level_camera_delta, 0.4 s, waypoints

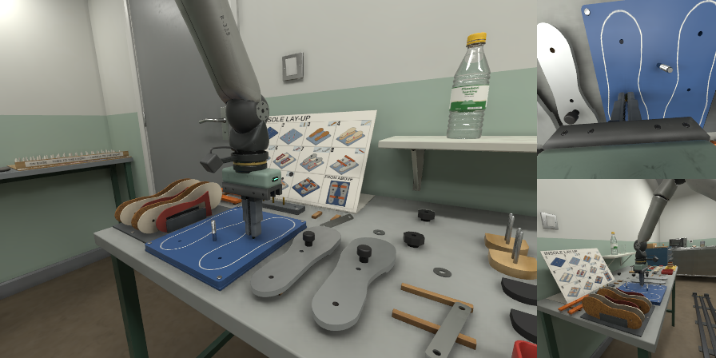R -37 201 456, 0 100 0, -80 0 60, 4. Base. Camera 222, -1 22 98, 100 3 0

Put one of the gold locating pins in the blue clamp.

R500501500500500500518
